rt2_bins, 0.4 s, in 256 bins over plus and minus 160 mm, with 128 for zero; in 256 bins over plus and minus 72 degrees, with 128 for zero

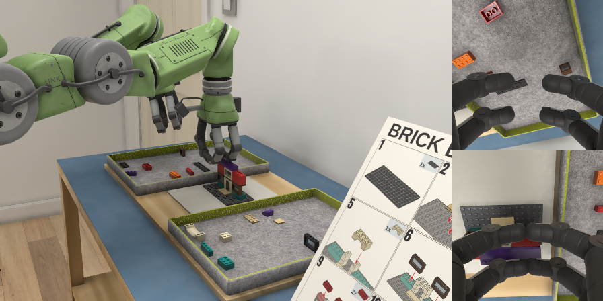R 550 36 77, 2 1 -100, -2 100 1, 0, tips 18 -8 131, 18 6 131, -18 6 129, -18 -6 129. L 523 231 102, 22 -10 -97, 42 91 0, 23, tips 18 20 130, 18 -19 131, -18 -20 131, -18 20 131. Base. Camera 113 -865 425, 43 85 -31, 89 -45 1

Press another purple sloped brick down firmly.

0 131 129 141 128 128 131 255 128 129 128 128 128 128 128 129 128 128 128 128 129 128 128 128 128 128 209 128 128 128 128 128 128 128 128 128 128 128 128 128 128 128
